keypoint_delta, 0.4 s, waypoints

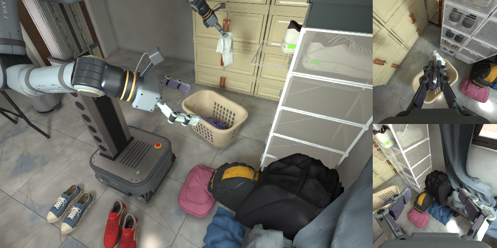R -5 328 405, 85 50 17, 17 5 -98, 106. L 186 505 1247, 64 76 6, 6 3 -100, 5. Camera 1348, -5 70 71, 100 7 0

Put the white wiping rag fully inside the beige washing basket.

R500500500500500499500500499 L471515541492506497493507486
